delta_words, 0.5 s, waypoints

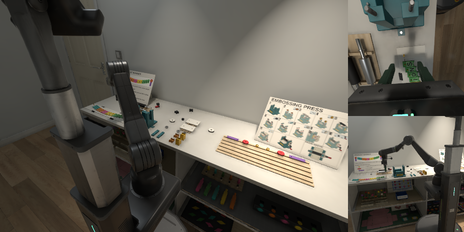R -379 555 1124, 0 100 0, -53 0 -85, 57. Base. Camera 654, 1 49 87, 100 -1 0

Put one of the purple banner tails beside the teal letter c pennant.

R right 83 up 83 near 30 tipaway 0 close 24 B500500500
